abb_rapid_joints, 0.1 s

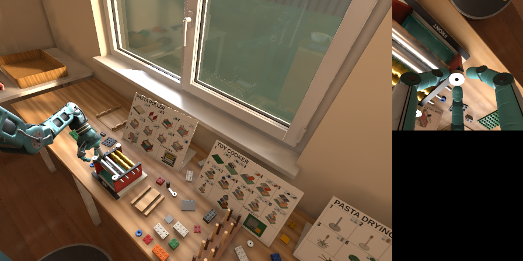R joints -55 20 59 -36 -97 -64, 343 268 133, 0 0 -100, -51 86 0, 33, tips 0 -25 152, 22 13 152, -21 12 153. Torso joints 833. Base. Camera 286 -519 918, 49 59 -64, 82 -56 10
MoveAbsJ [-55.2,19.9,59.2,-35.8,-96.8,-63.8], vmax, fine, tool0;
g_MoveTo 32.8;
Set_thumb [0.0,-24.7,152.4];
Set_index [21.8,12.6,152.1];
Set_middle [-20.9,12.1,152.5];
Set_torso [832.5];
Set_base [0.0,0.0,0.0];

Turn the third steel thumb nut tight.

MoveAbsJ [-56.1,12.6,70.2,-40.2,-82.4,-87.8], vmax, fine, tool0;
g_MoveTo 32.6;
Set_thumb [0.0,-24.5,152.3];
Set_index [21.2,12.5,152.9];
Set_middle [-21.3,12.1,152.6];
Set_base [0.1,0.0,0.0];
